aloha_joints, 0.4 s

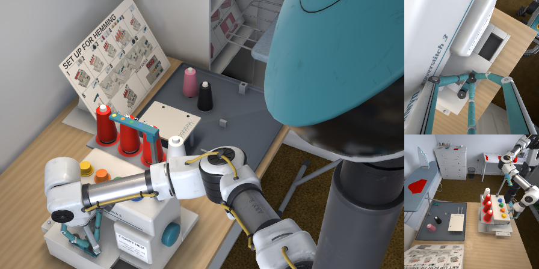R joints 67 46 -82 81 72 -84 -53, 621 -376 894, -4 -11 -99, 3 99 -11, 19, tips 0 -16 200, 14 8 200, -14 8 200. Torso joints 476. Base. Camera -46 291 2243, 32 -61 -72, -89 -46 0
[1.175, 0.809, -1.434, 1.409, 1.254, -1.474, -0.926, 0.11, 0.000, -0.016, 0.200, 0.014, 0.008, 0.200, -0.014, 0.008, 0.200, 0.476, 0.000, 0.000, 0.000]

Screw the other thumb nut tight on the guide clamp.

[1.217, 0.814, -1.498, 1.405, 1.299, -1.443, -2.005, 0.10, 0.000, -0.015, 0.199, 0.013, 0.007, 0.199, -0.012, 0.007, 0.199, 0.476, 0.000, 0.000, 0.000]
